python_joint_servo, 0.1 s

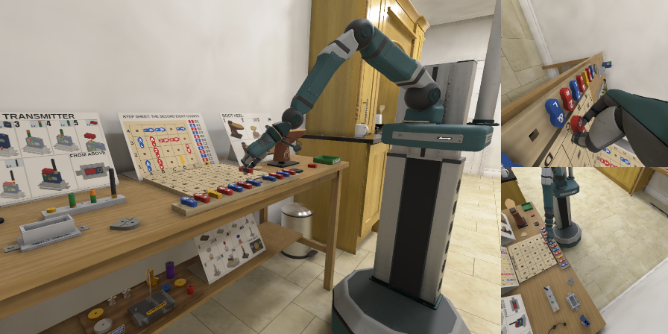R joints 33 49 99 -18 -51, 604 -372 55, 5 -59 -81, 100 9 0, 6, tips 15 32 124, 15 61 126, 7 44 65. Torso joints 672. Base. Camera 1197 288 250, -66 -72 -21, -74 68 1
arm.servo_j([0.575, 0.857, 1.720, -0.306, -0.886])
arm.gripper.move(0.006)
arm.move_thumb(0.015, 0.032, 0.124)
arm.move_index(0.015, 0.061, 0.126)
arm.move_middle(0.007, 0.044, 0.065)
torso.move(0.672)
base.move(0.000, 0.000, 0.000)

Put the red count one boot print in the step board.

arm.servo_j([0.575, 0.948, 1.492, -0.172, -0.885])
arm.gripper.move(0.000)
arm.move_thumb(0.015, 0.040, 0.122)
arm.move_index(0.016, 0.054, 0.123)
arm.move_middle(0.007, 0.044, 0.064)
